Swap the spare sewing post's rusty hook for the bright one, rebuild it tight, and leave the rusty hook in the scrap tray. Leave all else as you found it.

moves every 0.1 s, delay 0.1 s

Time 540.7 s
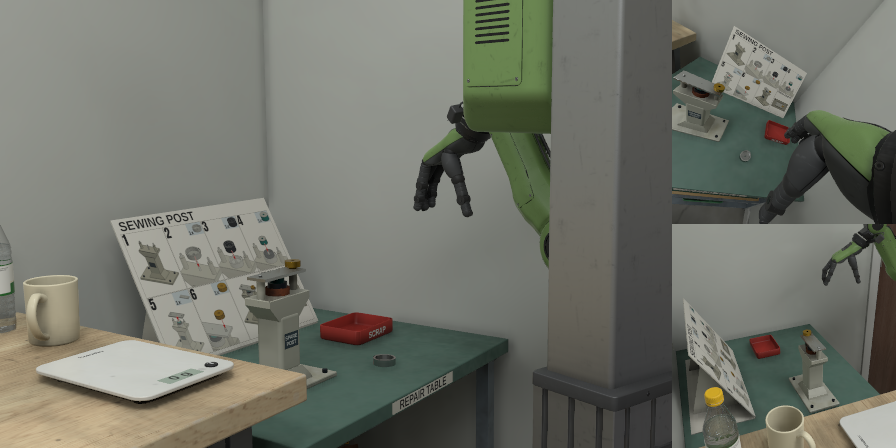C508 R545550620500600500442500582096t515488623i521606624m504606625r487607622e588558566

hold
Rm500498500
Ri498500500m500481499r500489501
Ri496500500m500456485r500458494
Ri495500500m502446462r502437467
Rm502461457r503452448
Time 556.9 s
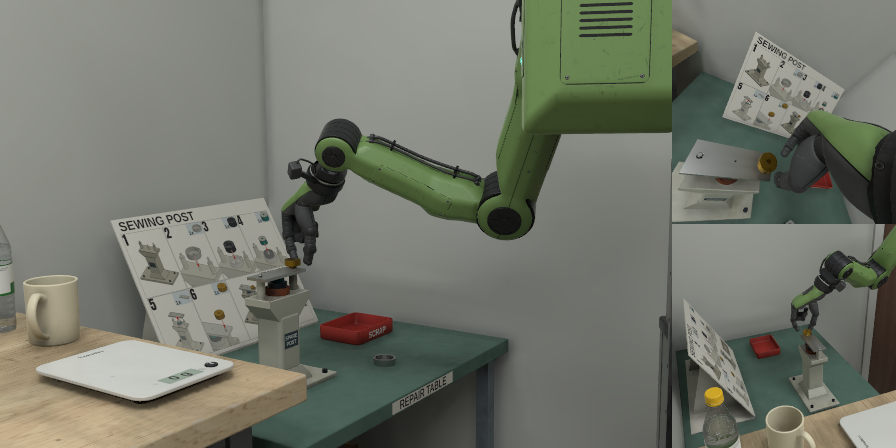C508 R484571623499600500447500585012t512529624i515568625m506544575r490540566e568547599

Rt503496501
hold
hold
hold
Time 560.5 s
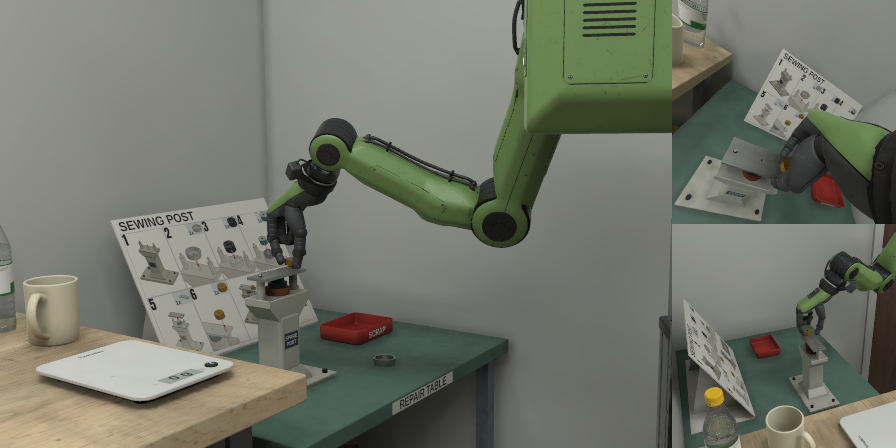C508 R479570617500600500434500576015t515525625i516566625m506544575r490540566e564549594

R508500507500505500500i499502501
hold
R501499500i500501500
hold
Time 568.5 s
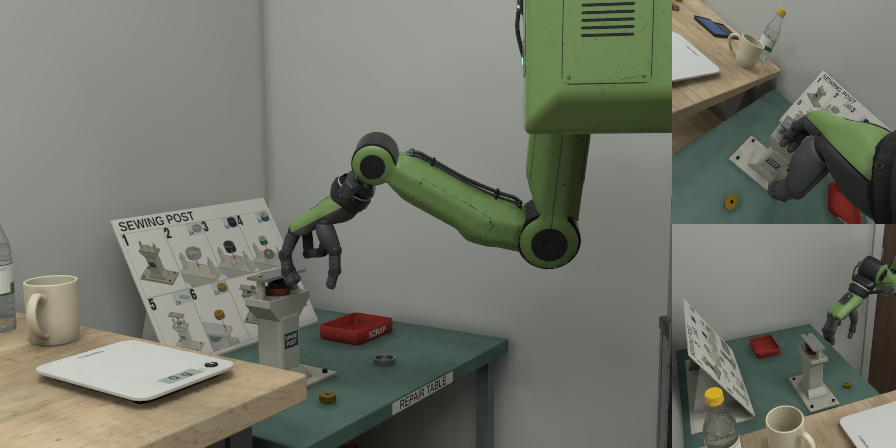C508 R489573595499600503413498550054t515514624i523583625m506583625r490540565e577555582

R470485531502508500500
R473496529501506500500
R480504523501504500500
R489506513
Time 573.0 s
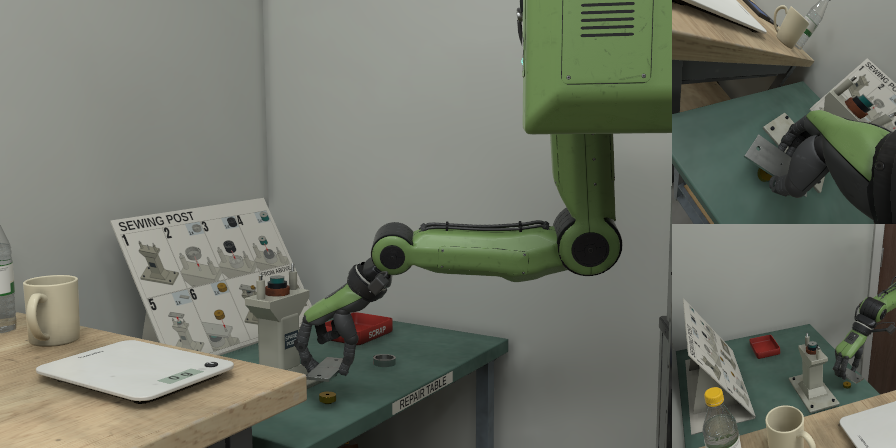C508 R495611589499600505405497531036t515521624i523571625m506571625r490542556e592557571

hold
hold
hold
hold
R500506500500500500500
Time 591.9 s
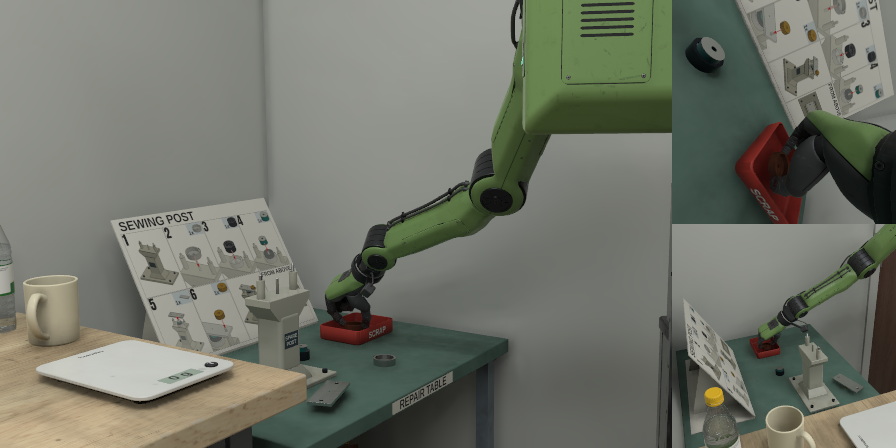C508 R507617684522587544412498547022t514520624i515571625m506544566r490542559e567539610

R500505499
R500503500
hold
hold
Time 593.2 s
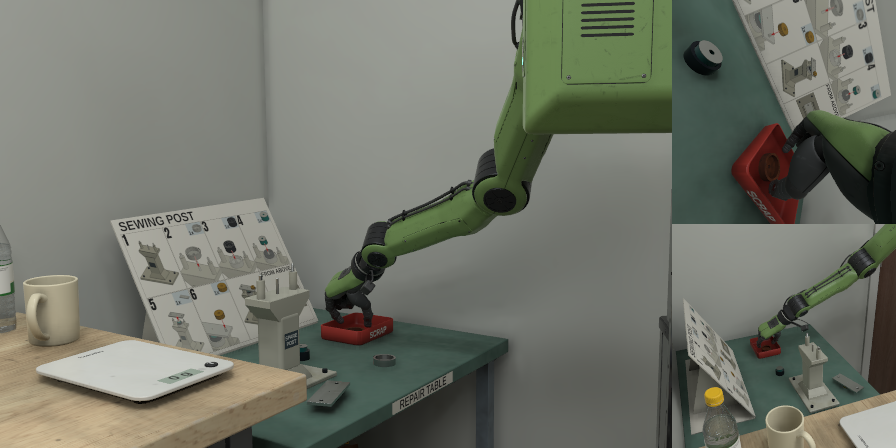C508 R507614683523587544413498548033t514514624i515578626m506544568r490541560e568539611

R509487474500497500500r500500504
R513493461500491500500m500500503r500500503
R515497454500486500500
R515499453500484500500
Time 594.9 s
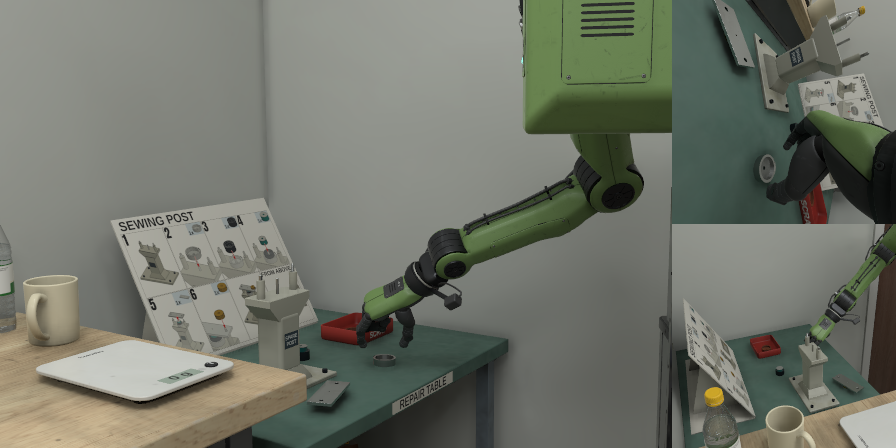C508 R520614637496587550400498496038t515510624i515583626m506544574r490540566e610538604

R501509501t500505500i500496500
R501518502
R501518502i500496500
R500511501t500504500i500495500
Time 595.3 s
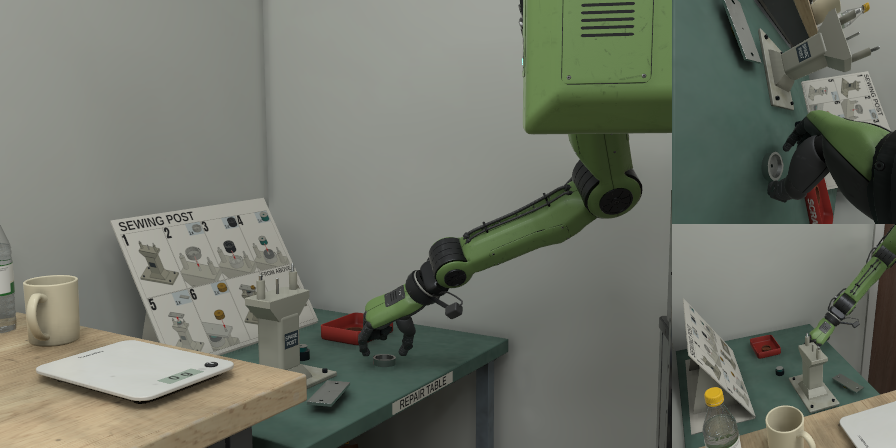C508 R520619638497587550400498496033t515514624i515580626m506544574r490540566e608540602

R500506500i500495500
Rt500504500i500494500
Rt500504500i500494500
Rt500504500i500494500
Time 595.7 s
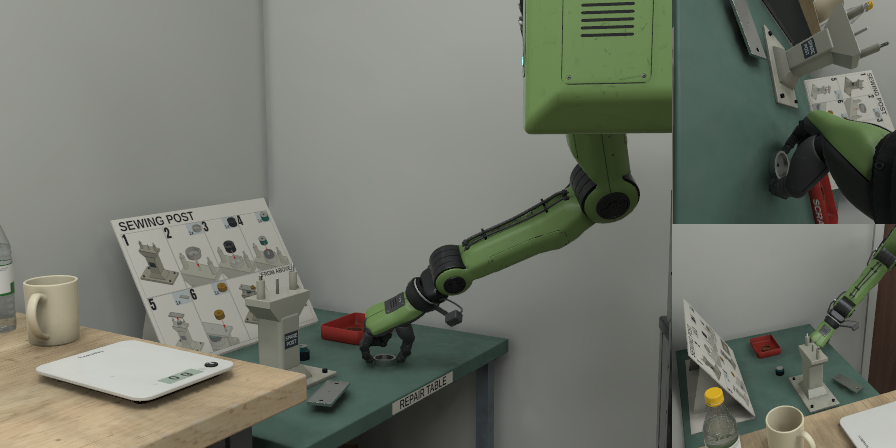C508 R520621638496587550400498496026t515518625i515573626m506544574r490540566e607541601

Rt500504500i500496500
Ri500495499
Rt501508499i501491498m500500498r500500498
Rt501512498i501487497m500500497r500500497
Rm500500497r500500497
Rt501514497i501487497m500500497r500500497
R500499500i502487497m500500497r500500497
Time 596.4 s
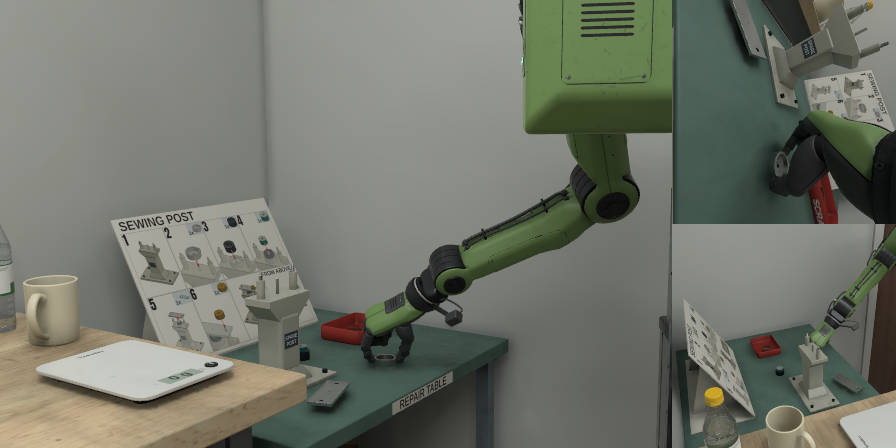C508 R520621638497587550400498496022t515520625i515570626m506544571r490540563e607541601

R500496500t501513497m500500497r500500497
R499491500
R499483499m500500497r500501497
R499474498500501500500
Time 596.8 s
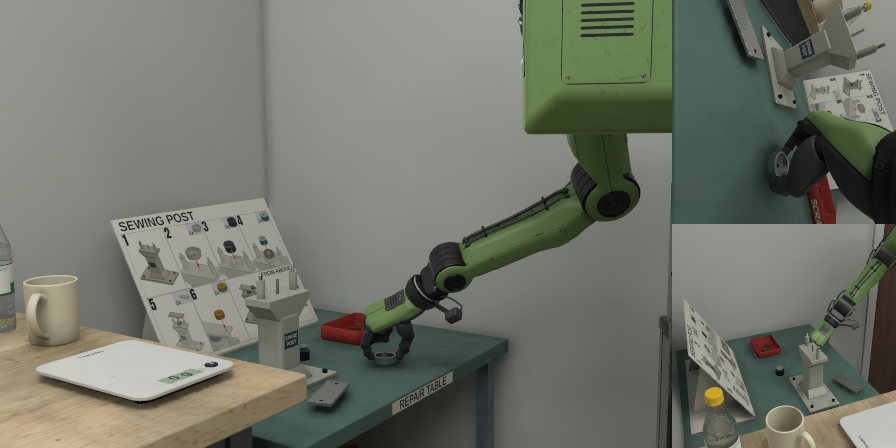C508 R520619638496587550400498496022t515520624i515570626m506544568r490540559e608540602

R495464496499502500500m500500497r500501498
R491456495500504500500
R489451494500508500500m500501498r500501499
R489449493500511500500
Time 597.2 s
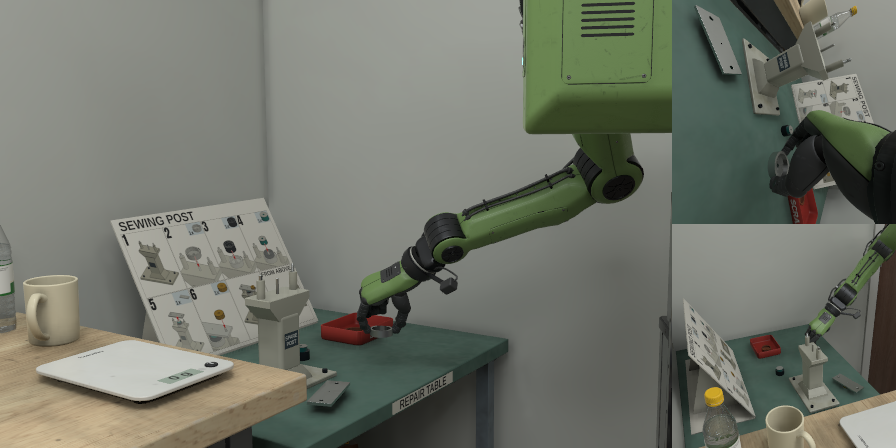C508 R518604637498587550400498499022t515520624i515570626m506544564r490542557e611533609

R490453494500514500500
R490457495500517500500
R491460495500518500500
R491461495500518500500
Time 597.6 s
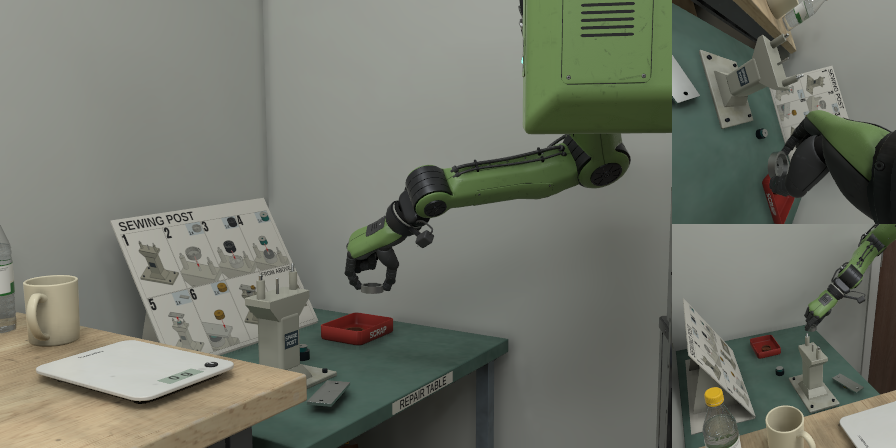C508 R514584634508587549402498520022t515520624i515570626m506545563r490542556e607529616

R489457495501517499500
R487453493500515499500
R482453489500509499500
R477457486500501499500
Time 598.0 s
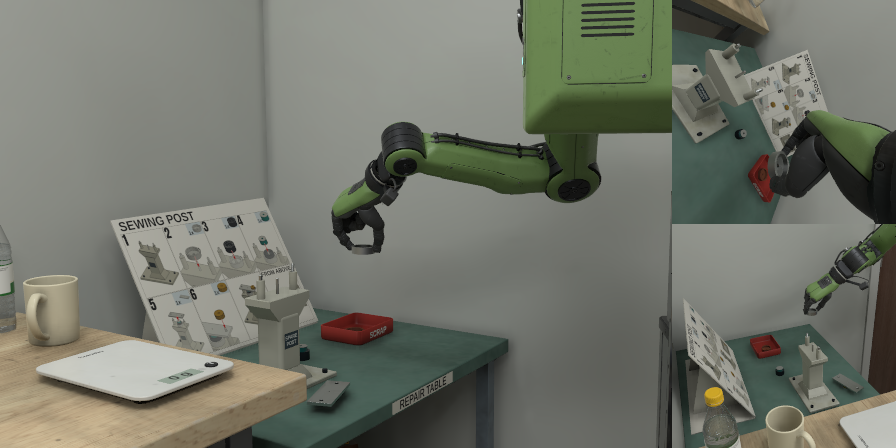C508 R510565631520587545410498543022t515520624i515570626m506545563r490542556e594536614

R473471484500492500500
R471488481501485500500
R471503480501482500500
R471513480500482500500
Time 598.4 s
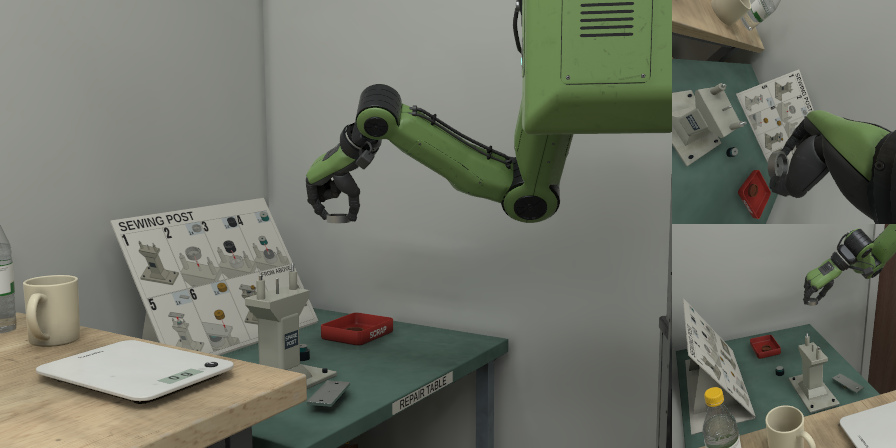C508 R498553624516587547406498535022t515520624i515570626m506545563r490542556e578543607

R469519479500482500500
R466522478500483500500
R467523478500485501500
R471523479500487501500
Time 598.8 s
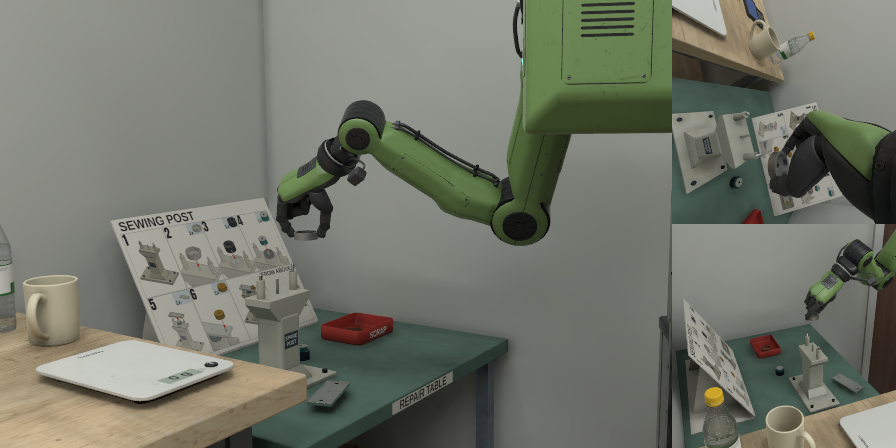C508 R484560616504587550400499509022t515520624i515570626m506545563r490542556e572550595

R480524485500490500500
R489523491500494500500
R496517496500497501500
R499510498
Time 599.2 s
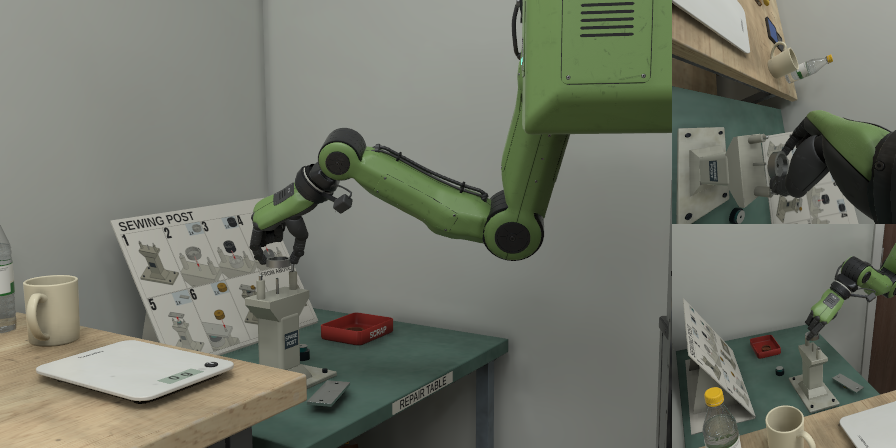C508 R475569610496587550400499495022t515520624i515570626m506545563r490542556e568553585

hold
R500501499500500500500t500512498r500501500
hold
hold
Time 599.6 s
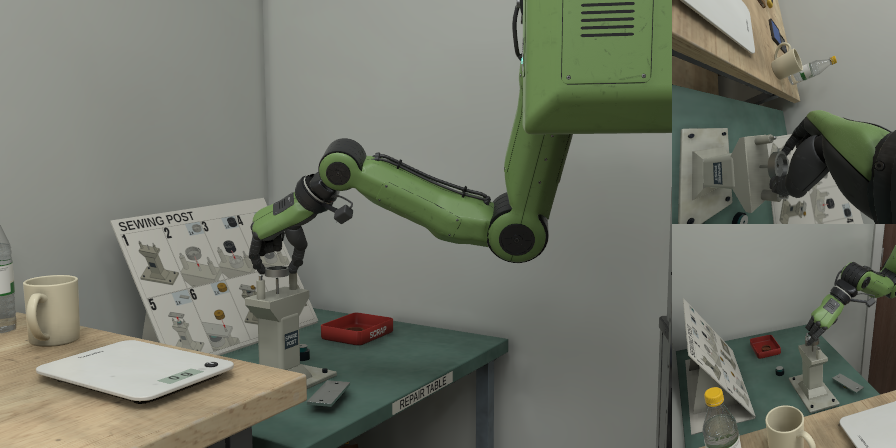C508 R474573610495587549400498493023t515520624i515570626m506545563r490543556e569554585

R500501500
R500502500
R500503500
R500503500
R500504500
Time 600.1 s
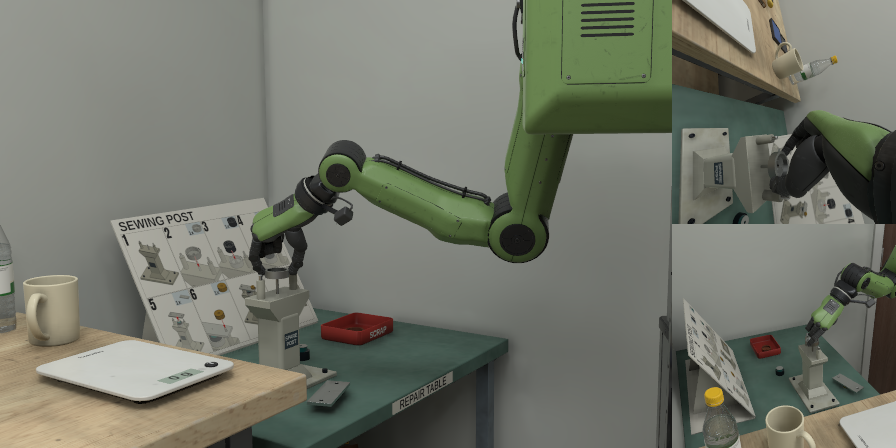C508 R474574610495587549400498493023t515520624i515570626m506545563r490543556e569554584

R500504500500499500500
hold
R500500500500500500500
hold
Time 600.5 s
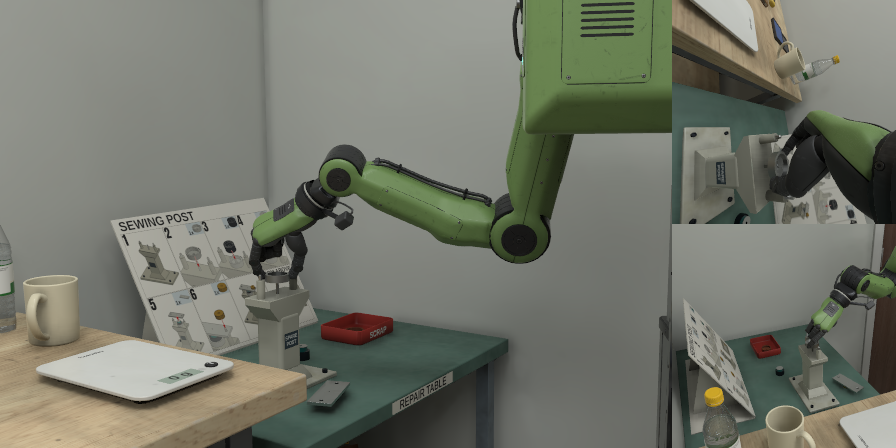C508 R474575610495587549400498492023t515520624i515570626m506545563r490543556e570554584

hold
R500503500
R500507499500499500500
R500509499
R500510500500499500500
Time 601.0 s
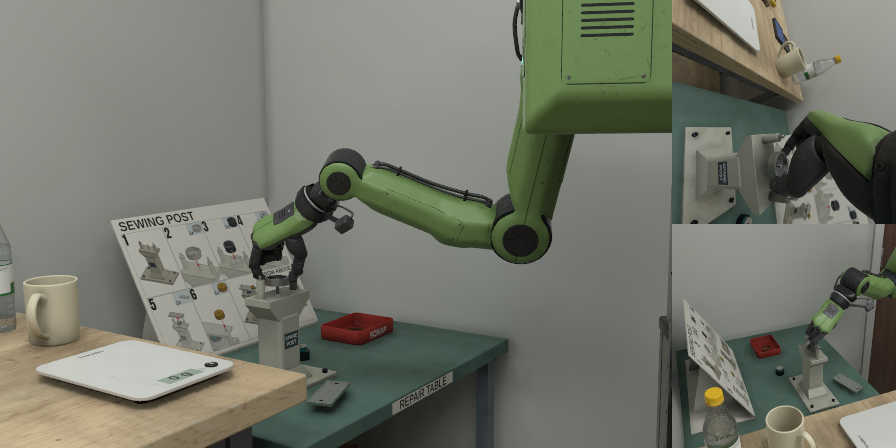C508 R474577610494587549400498492023t515520624i515570626m506545563r490543556e570554584

R500509500
R500506500
R500504499
R500503499
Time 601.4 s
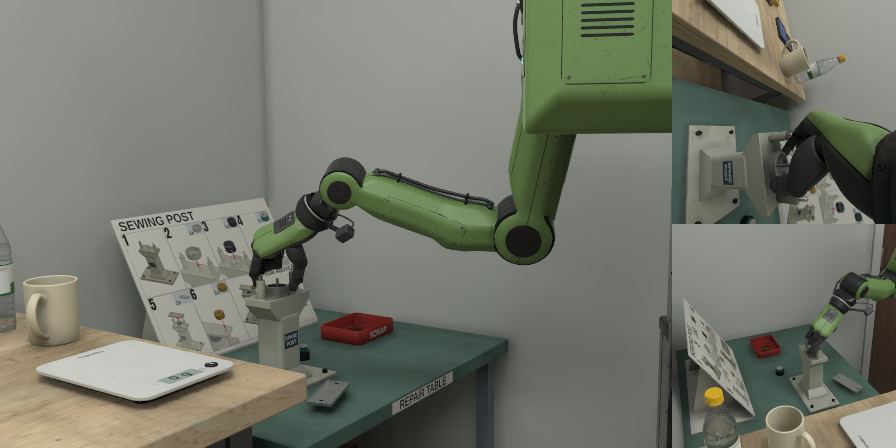C508 R474580610494587549400498491023t515520624i515570626m506545563r490543556e571554583

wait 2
Rt500506499i501493499
R500499500t501500500i500499500
R500497500t500498500i500501500
R500494500t500498500i500503500
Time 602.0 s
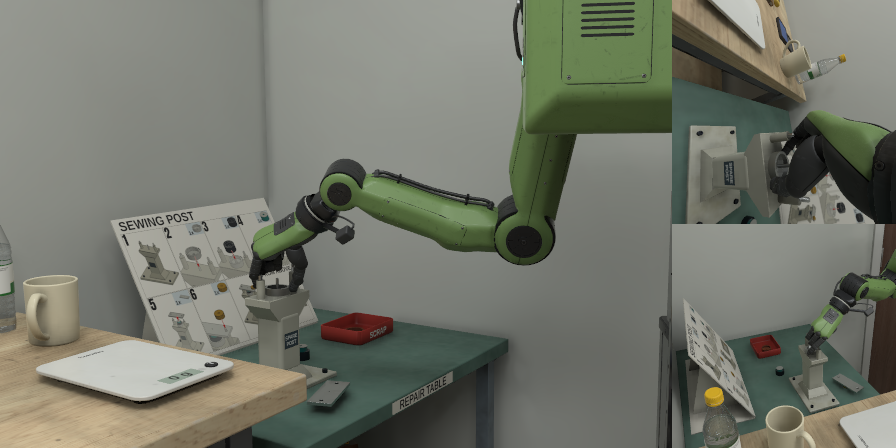C508 R474581610494587549400498491024t514519624i515571626m506545563r490543556e571555583

R500489500t500497500i500504500
R500484501500501500500t500495500i500507500m500499503r500499502
R501479504500503500500t500497500m500499506r500498506
R501476510500505500500t500499500m500500506r500497507
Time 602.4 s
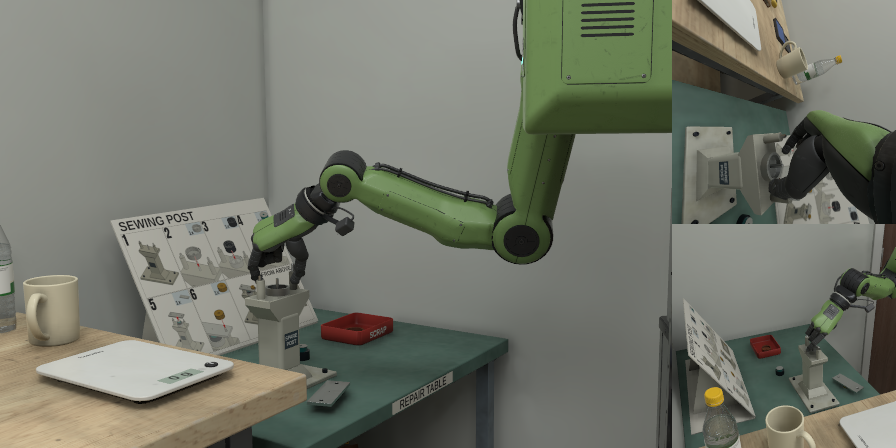C508 R474576610494587549400498492030t515515624i515576626m506544564r490543557e570554584

R503472522501509500500m500500506r500498506
R505471534502513500500m500500505r500499504
R507474543502516500500
R508482547502517500500m500500502
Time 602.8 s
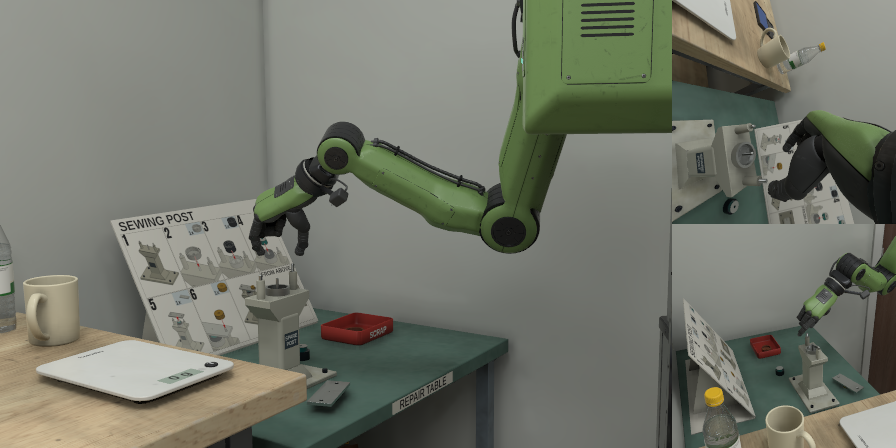C508 R476565619500586551400498504032t515514624i515579626m506544572r490540565e567550593

R508503545502513499500
R507525539502507499500
R506542529502500500500
R504550519502495500500
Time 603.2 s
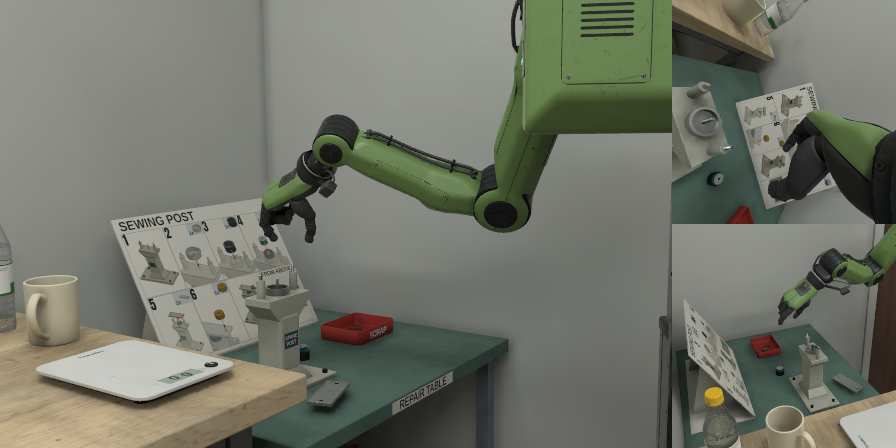C508 R479566637511585552403499523032t515514624i515579626m506544574r490540566e568544603

R504554513502492500500
R503556510502491500500
R503556510502491500500
R503554509502492501500
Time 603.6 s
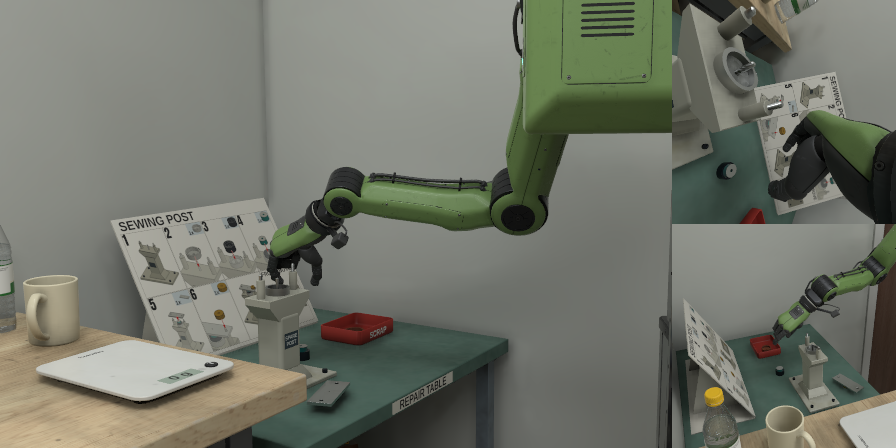C508 R481588645506584555401499514032t515514624i515579626m506544574r490540566e573546602

R502548507501494501500
R501540504500495500500
R500525501
R500512500
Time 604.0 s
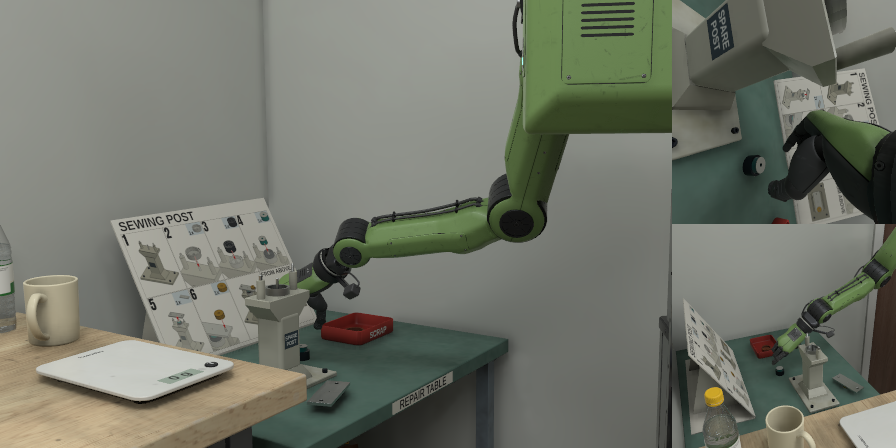C508 R482609648501583556400498505032t515514624i515579626m506544574r490540566e571548598

R500503499
hold
hold
hold
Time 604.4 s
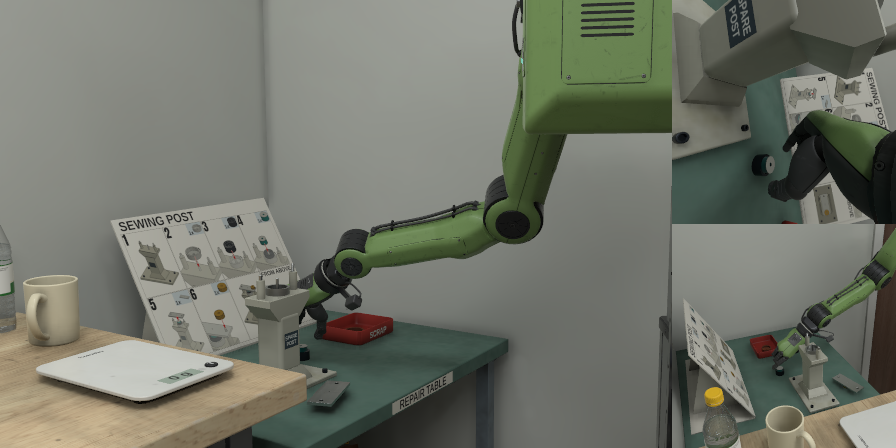C508 R482612648501583556400498504032t515514624i515579626m506544574r490540566e570548597

R500509500500499500500t500505500i500494500
R500518499500498500500
R500517499500498500500t500505500i500494500
R500511500t500504500i500493500
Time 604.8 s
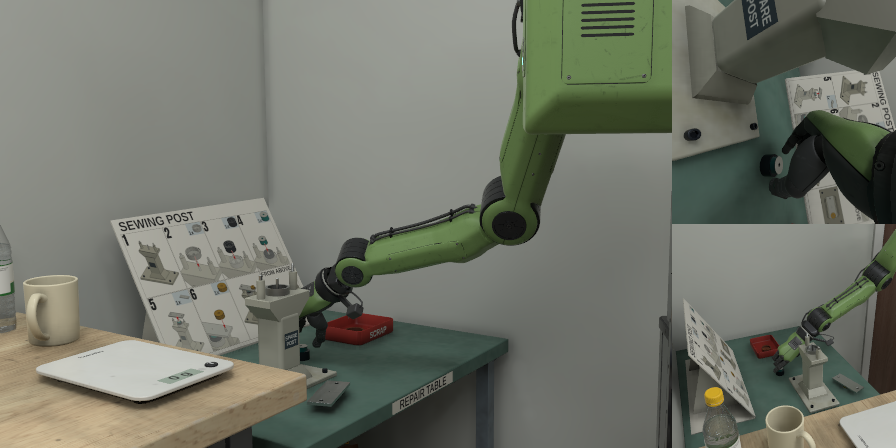C508 R482617648500583556400498502026t515518624i515574626m506544574r490540566e569549596

R500506500t500504500i500493500
Rt500504500i500493500
R500500499t500504500i500493500
Rt500501500i500498499
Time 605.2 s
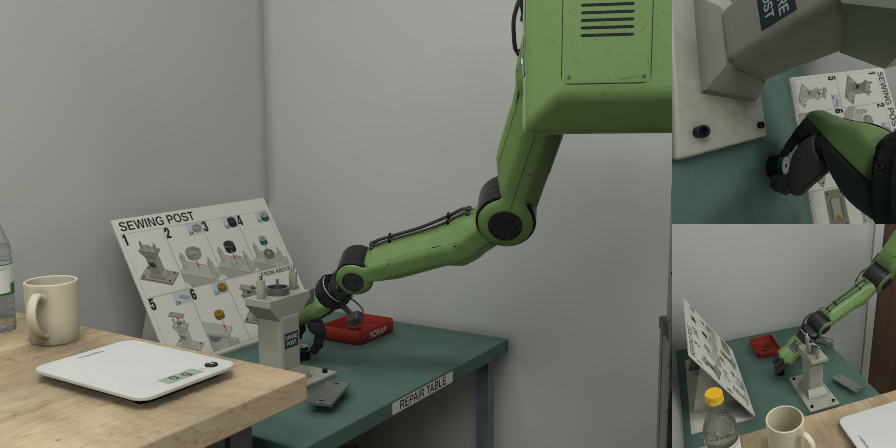C508 R482619648499583556400498502018t515522625i515567626m506544574r490540566e567549595

Rt501504499i501494498
Rt501509498i502490497m500500497r500501498
Rt501513497i502488497r500500497
Rm500500497r500500497
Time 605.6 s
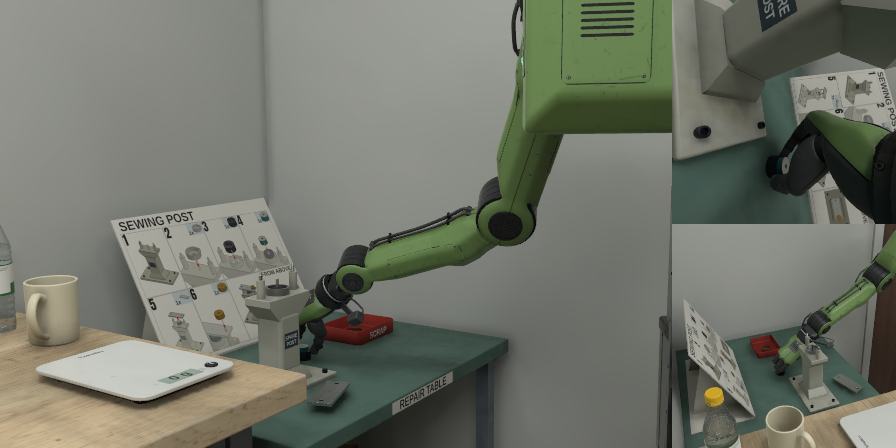C508 R482619648499583556400498502017t515523624i516565625m506544572r490541564e567549595

Ri501488497m500500497r500500497
Rm500500497r500500497
R500499500m500500497r500500497
R500496500
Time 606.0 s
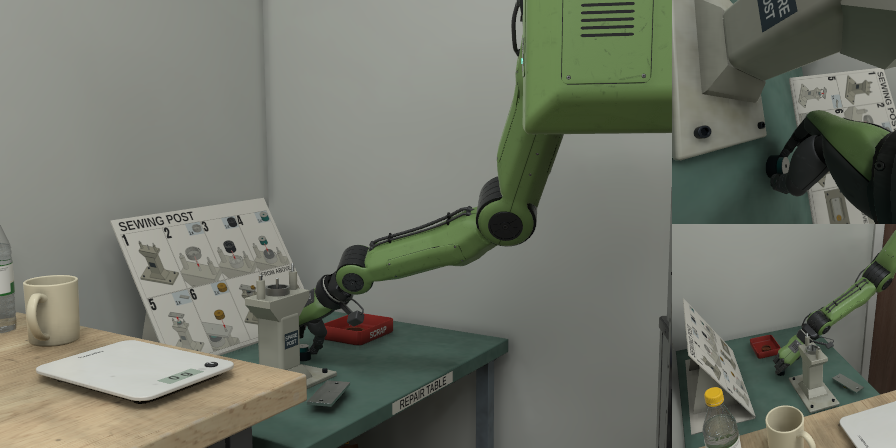C508 R482619648499583556400498502016t515523624i515565626m507544569r490540560e567549595

R500491500m500500497r500501497
R499484500500501500500
R498476500500502500500m500500497
R496466499500503500500m500500497r500501499
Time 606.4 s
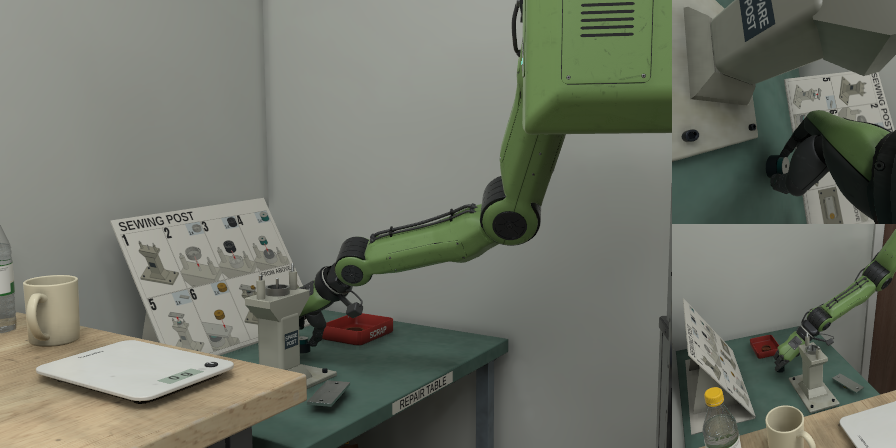C508 R481614648500583556400498503016t515523624i515565626m507544565r490541557e569549596

R493458498500504500500
R491453497500505500500
R490450498500505500500
R489448497500506500500m500501500r500501499
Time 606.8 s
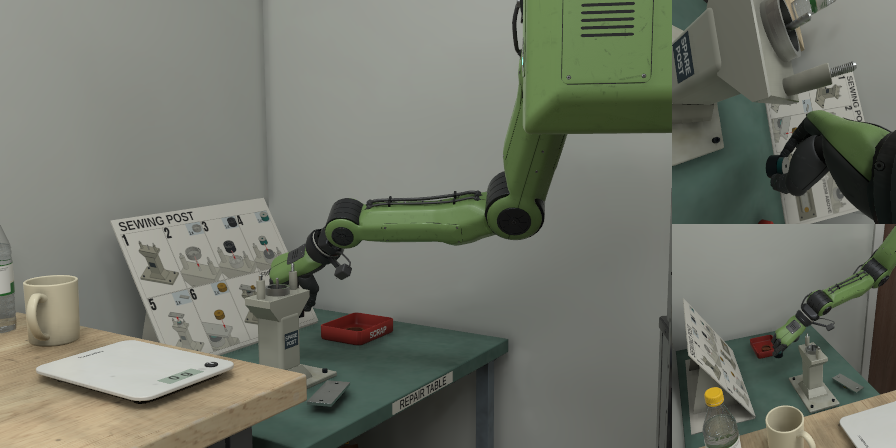C508 R479596647503583556400498509016t515523624i515565626m507544563r490542556e571547600

R489449495500505500500
R491450489500503500500
R492454481
R495464470500497499500
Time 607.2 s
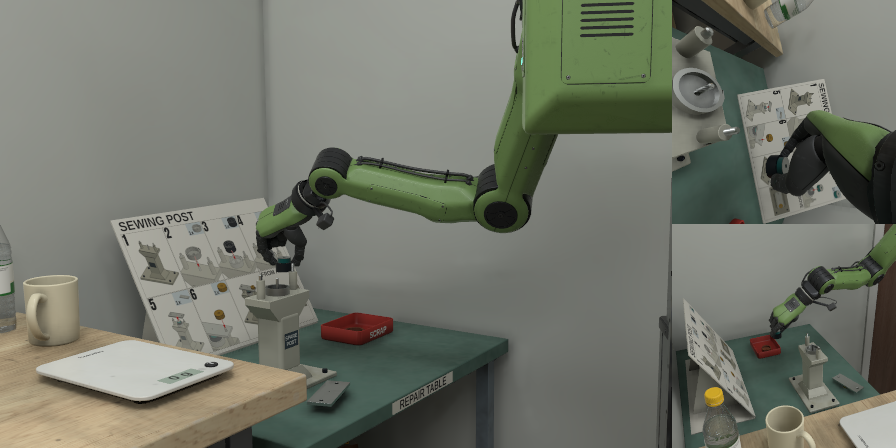C508 R475576645506583556401497515017t515523624i515565626m507545563r490543555e567545603

R498475459500492499500
R502487452500488500500
R504496450500486500500
R504502453500487500500
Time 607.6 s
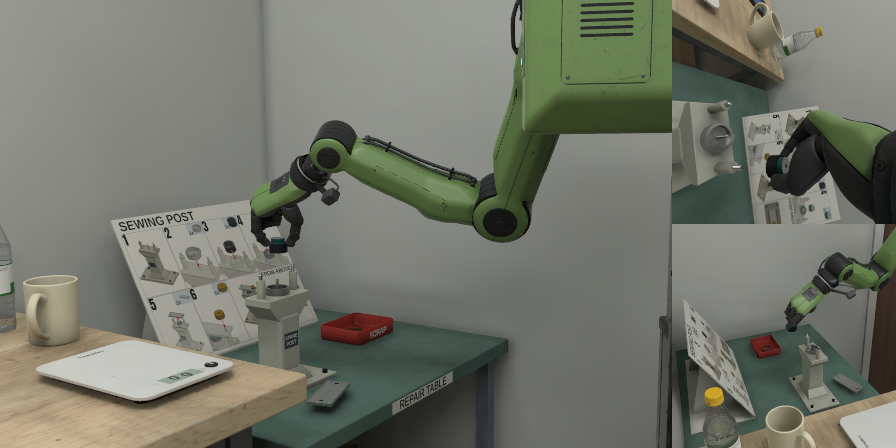C508 R473565626499582557400498502017t515523624i515565626m507545563r490543555e566548597

R504505459500488500500
R502512471500491500500
R501516482500494500500
R500515491500497500500
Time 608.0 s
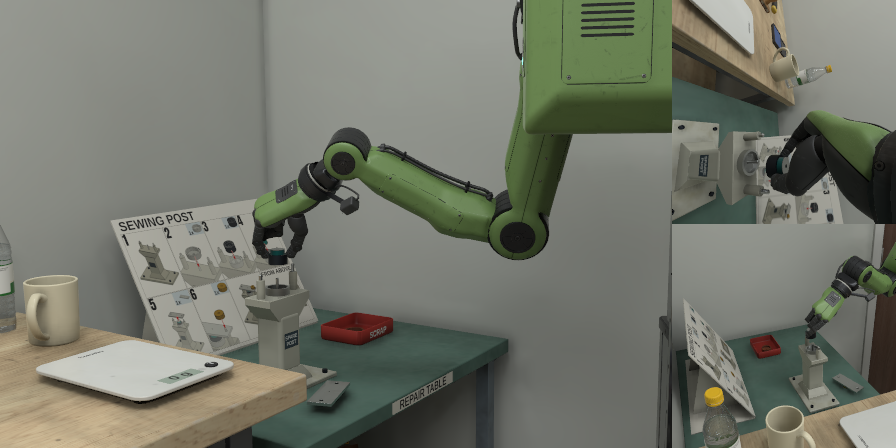C508 R474568611490582556401498486017t515523624i515565626m507545563r490543555e570553587

R500510497500498500500
R500505499
hold
hold
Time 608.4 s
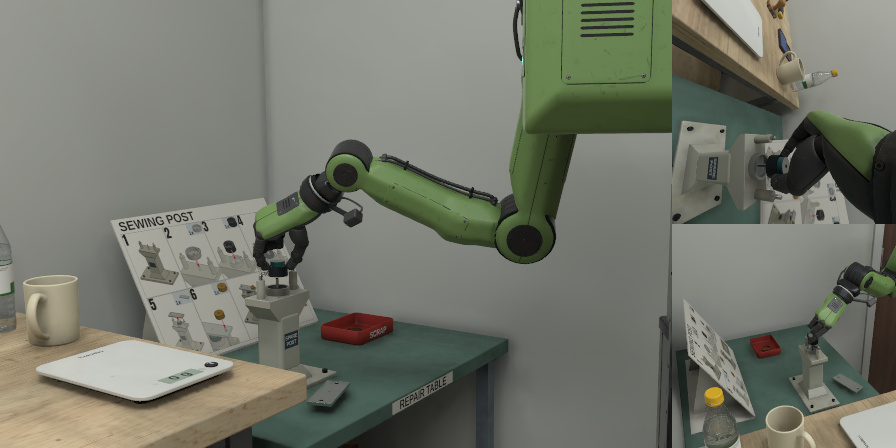C508 R474571609489582556401498483017t515523624i515565626m507545563r490543555e572554584

hold
R499500500
R499501500
R499503500
R500504500
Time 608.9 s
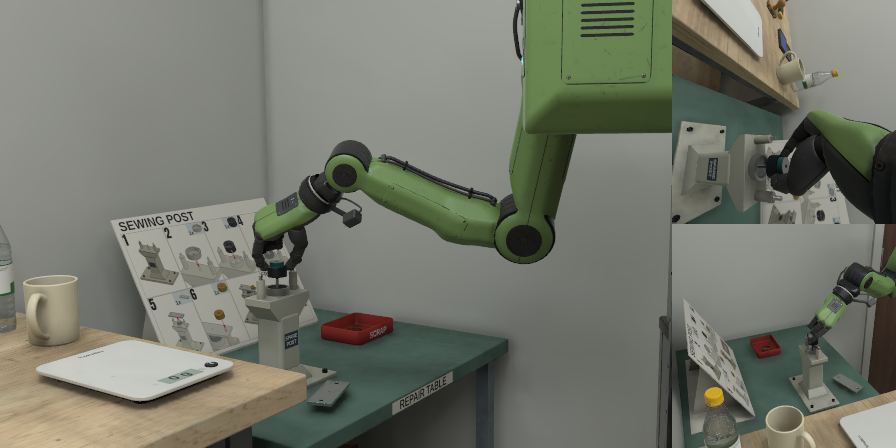C508 R474572609489582556401498483017t515523624i515565626m507545563r490543555e572554584

R500504500
R500503500
R500502500500500500500
hold
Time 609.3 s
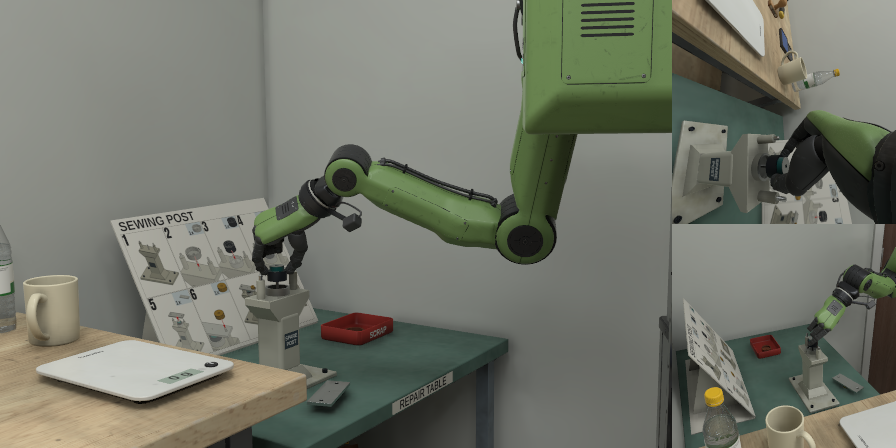C508 R474573609489582555401498483017t515523624i515565626m507545563r490543555e572554584

hold
hold
R500502499
R500506499
R500508500500499500500
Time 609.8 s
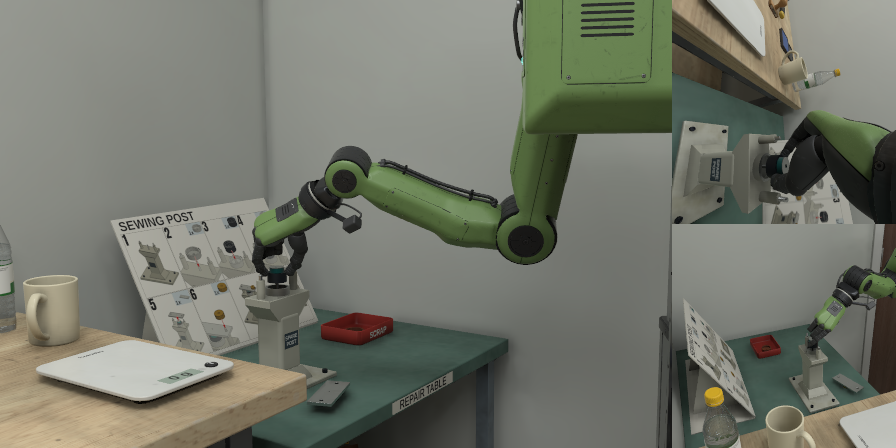C508 R474574609489583555402498483017t515523624i515565626m507545563r490543555e572554584

R500508500
R501507500
R501505500
R500503500
